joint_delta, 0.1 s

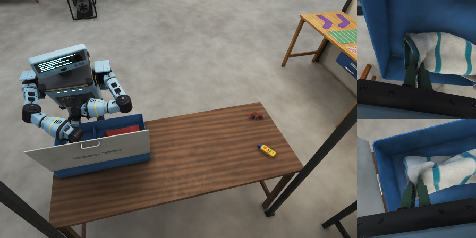R joints 128 -5 -114 59 -76 98 -30, 555 -35 142, -7 -40 -91, -100 2 6, 9. L joints 118 23 -94 127 -105 66 17, 363 -33 143, 11 -40 -91, 99 2 11, 6. Torso joints 398. Base. Camera 1553 394 1488, -63 18 -75, 25 97 3

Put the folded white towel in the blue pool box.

R481479498468496494494497 L490520486506493490488498 B500500500
